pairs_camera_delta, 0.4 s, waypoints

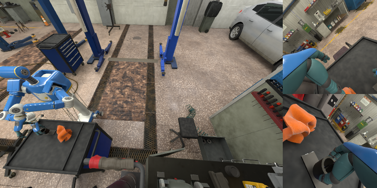R -1131 427 1092, 0 60 80, 36 74 -56, 50, tips 15 11 124, 21 76 125, 4 76 125. L -1003 318 839, -1 60 80, 6 -80 60, 96, tips 15 12 123, 21 -106 124, 4 -106 125. Base. Camera 2273, 1 -61 -80

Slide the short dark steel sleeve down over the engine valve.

R: position x=-1 y=+13 z=+17 grip=-15 thumb thumb_x=+1 thumb_y=+16 thumb_z=-2 index index_x=-1 index_y=-11 index_z=-2 middle middle_x=+0 middle_y=-6 middle_z=-2 | L: position x=+0 y=+0 z=+0 rotation rx=-0.1 ry=+0.0 rz=+0.0
